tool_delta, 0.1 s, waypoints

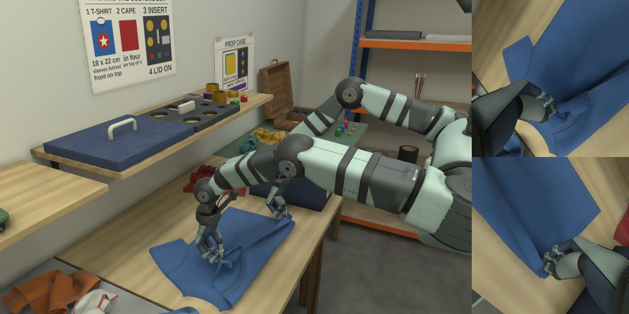R 161 653 1039, 53 79 -30, -70 61 38, 0, tips 10 39 102, 20 44 105, 3 48 106, -10 41 102. L -42 634 812, 53 79 -30, 70 -61 -38, 0, tips 10 -41 101, 15 -48 106, 3 -47 105, -10 -42 102. Base. Camera 693, 0 39 92, 100 0 0

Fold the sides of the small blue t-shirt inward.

R500508501505500500500t506522488i496487493m501489495r500501500 L500479505495500500500t506481489i502518492m501508496r500499500 B500500500
